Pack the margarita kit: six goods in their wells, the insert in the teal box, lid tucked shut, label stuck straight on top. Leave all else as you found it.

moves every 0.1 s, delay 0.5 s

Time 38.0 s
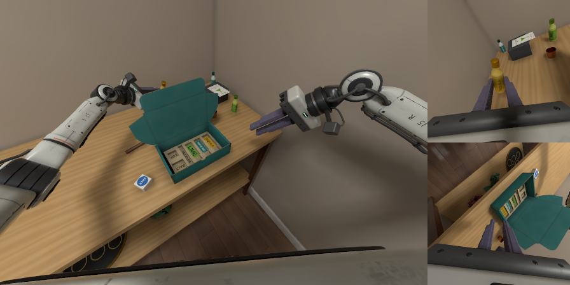C550 R533590337438574524426434510022e624556266 L437593407544543579567543439029e400569279 E496550

L533462461515514522500
L535469458513511520500
L537475455511508519500
L539483453509506519500
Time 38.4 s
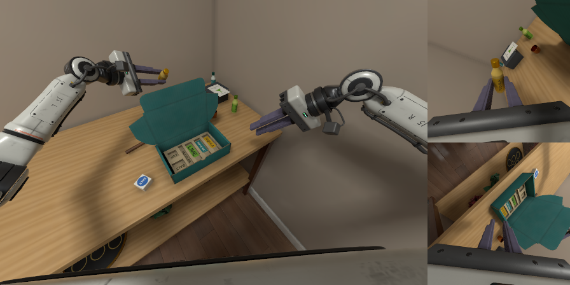C550 R533590337438574524426434510022e624556266 L446569396553541574521579442029e391562276 E496550

L540491453506504520500
L541501454502502521500
L540512456499499522500
L537527463495498523500
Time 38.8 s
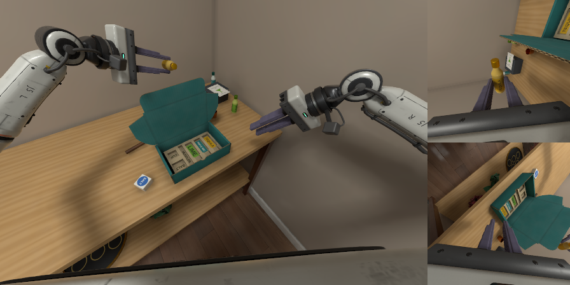C550 R533590337438574524425434510022e624556266 L460552379554542573480590462029e385556273 E496550

L532541472491497525500
R500500500 L522554486487496525500
L513562499485496523500e550501520
L506564508484497521500e545507514
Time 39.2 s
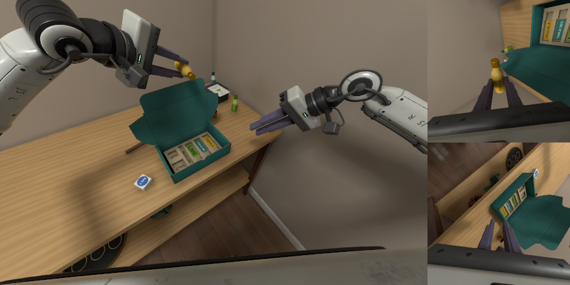C550 R533590337438574524425434510022e624556266 L477548358544551574450582473029e388548278 E496550

L502564512485497518500e540512509
L499563514486497515500
L497561515487498513500
L497555513490498509500
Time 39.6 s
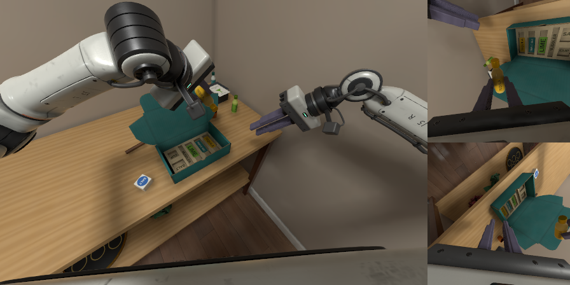C550 R533590337438574524425434510022e623556266 L491565346517571568426555461029e408541292 E496550

L498546508493498505500
L498527504497499502500
L499509501499500500500
hold
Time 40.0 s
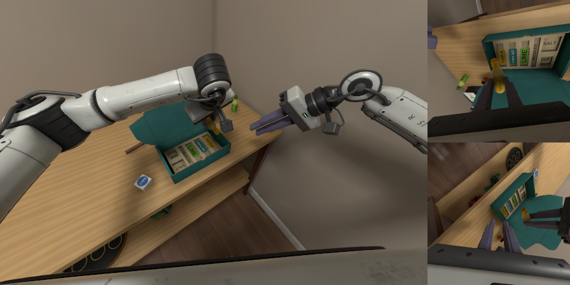C550 R533590337438574524425434510022e624556266 L492594350490587549417520448029e427546296 E496550

hold
L503507502
L504515503
L503519502
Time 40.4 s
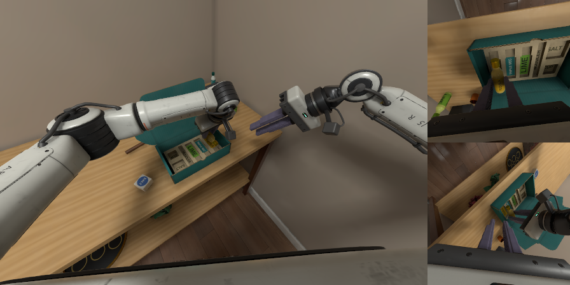C550 R533590337438574524425434510022e624556266 L491613354480590538417505444029e437551296 E496550

L501517501500500500510
L500509500500500500505
hold
hold
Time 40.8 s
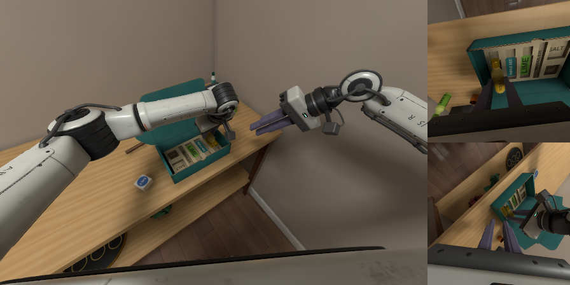C550 R533590337438574524425434510022e624556266 L491614355480590538417505444029e437552296 E496550

hold
hold
hold
hold
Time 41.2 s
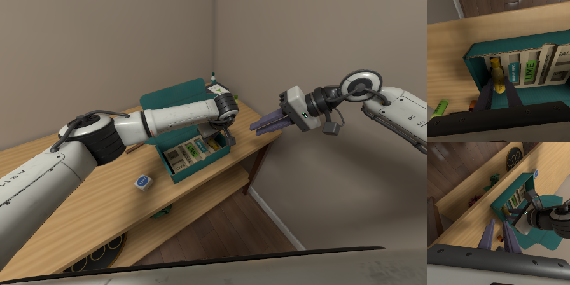C550 R533590337438574524425434510022e624556266 L492621355480590538417505444035e439555295 E496550

L499500500
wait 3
R497507523505505494500 L499486500500499499500
R494514546511509488514 L498472499500497496500
R492517557515512483500 L490464494501492488500e469493500
R494518562518513479528 L482461488502488481500e450499495
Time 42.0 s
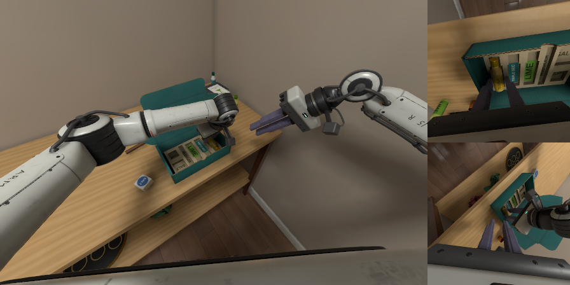C550 R533590337438574524425434510022e624556266 L492621355480590538417505444034e439555295 E496550

R496518564522508477500 L472462482502486478500e440501489
R498519563525502477504 L465466477500485477500e436505481
R500519562526493479500 L462469474498485477500
R500518560524486480500 L461470472496486478500
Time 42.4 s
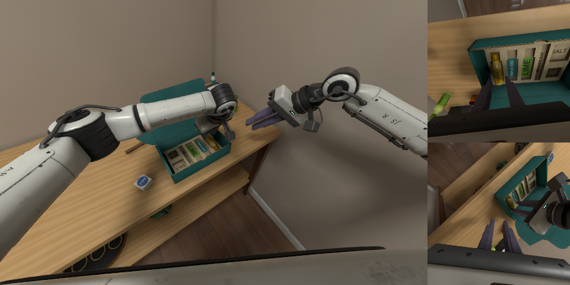C550 R531594350450578537419443511022e619558272 L491613354484591538420510441034e436552296 E496550

R499519553520484481500 L462469471494485478500
R498516543515486483500 L463467471492484477500
R499509524509492489500 L465464472491482477500
R500502508 L465462475489480478500
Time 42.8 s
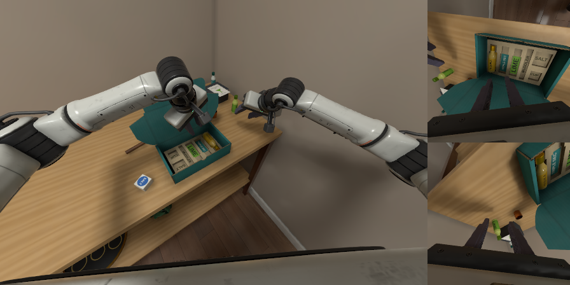C550 R529603378478572566405470502053e604562286 L478596346507592538442535427034e411553291 E496550

L461463481489480479500
L456466488489480479500
L452469495488480480500
L452471501488481481500
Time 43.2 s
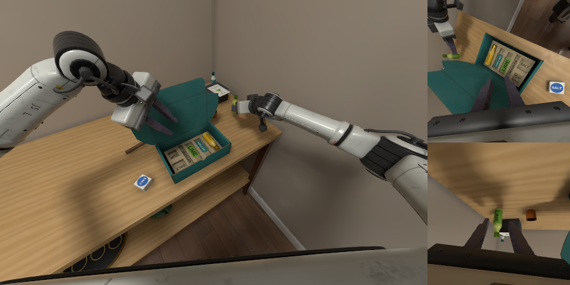C550 R529610399480559578403498477053e595565291 L461582333530589535475543413034e387554275 E496550

L458474507488483482500
L466478511488485485500
R500501500 L481488508493491492500
L495497503498498498500
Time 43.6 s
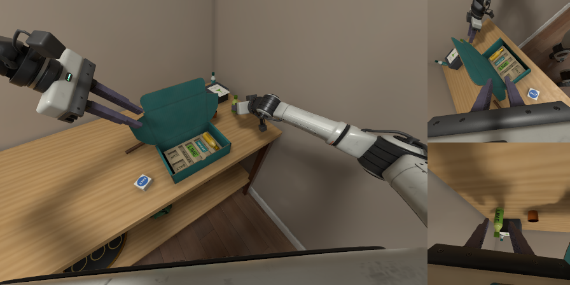C550 R529610399480558579403500476053e594565291 L443566326547582534516529406034e371551257 E496550

L500500500500500500500
hold
R499501501
R498506509
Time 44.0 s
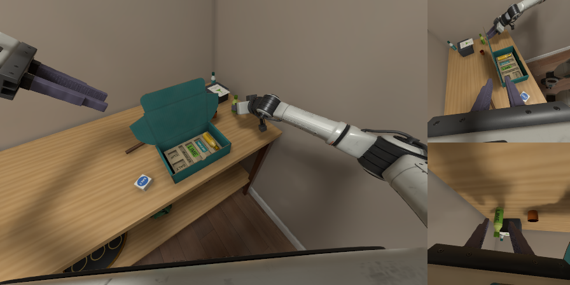C550 R529610399480558579403500476053e594565291 L426555329559574533543505410034e367547248 E496550

R496512516501499500500
R495513518 L500500501
R496513517
R497511516
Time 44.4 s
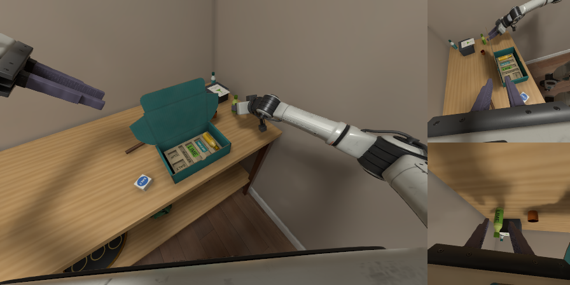C550 R529610399480558579403500476053e594565291 L425555329559574533544505410034e367547248 E496550

R497510514
R498506508
hold
hold
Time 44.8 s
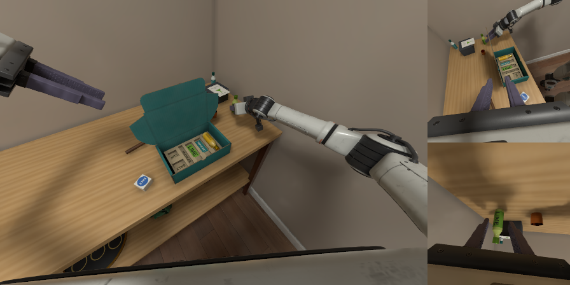C550 R527615406480557579403500475053e588566293 L425555329559574533544505410034e367547248 E496550

R500500500500500500471
hold
hold
R500499500
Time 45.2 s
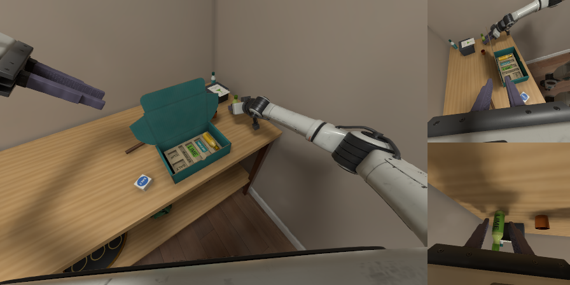C550 R526619411480557579403500475053e582567296 L425555329559574533544505410034e367547248 E496550

hold
hold
hold
R500500500500500500493
R500500500500500500504
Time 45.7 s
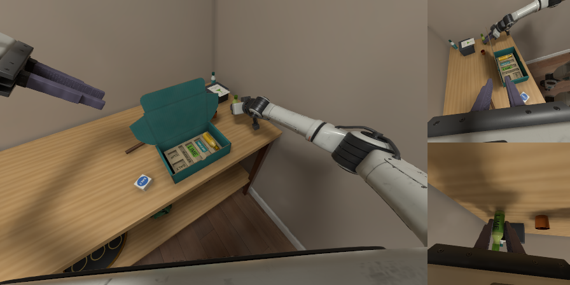C550 R526619411480557579403500475029e582567296 L426555329559574533544505410034e367547248 E496550

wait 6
R499486497498500502500
R498473490494500505500
R498471471486503513500
R497477452478506522500
R499482442475510525500
R501485438474514524500
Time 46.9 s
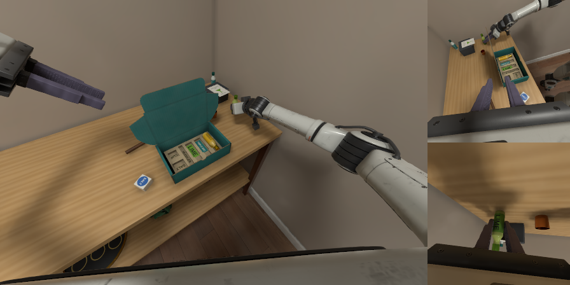C550 R526618410479558579403500475029e582567296 L426555329559574533544505410034e367547248 E496550

R505487436473517521500
R508486435473519519500
R508484436474522517500
R507484438474524515500
